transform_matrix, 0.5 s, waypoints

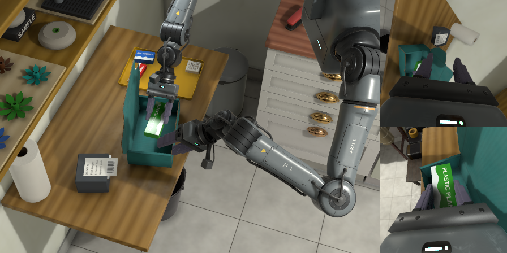R 563 1 115, 29 67 -69, 92 -40 0, 49. L 550 230 272, 72 -25 -64, 67 0 75, 51. Base. Camera 652 1197 1620, -10 -60 -79, -99 15 1
right matrix: 0.270 0.917 0.293 0.563 0.631 -0.398 0.666 0.001 0.728 0.005 -0.686 0.115; gripper: 0.049
left matrix: 0.187 0.666 0.722 0.550 0.967 0.003 -0.253 0.230 -0.171 0.746 -0.644 0.272; gripper: 0.051
base: 0.000 0.000 0.000

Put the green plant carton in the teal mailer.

right matrix: 0.173 0.968 0.180 0.568 0.664 -0.249 0.705 0.023 0.728 -0.002 -0.686 0.041; gripper: 0.047
left matrix: 0.188 0.666 0.722 0.550 0.967 0.003 -0.254 0.230 -0.171 0.746 -0.644 0.272
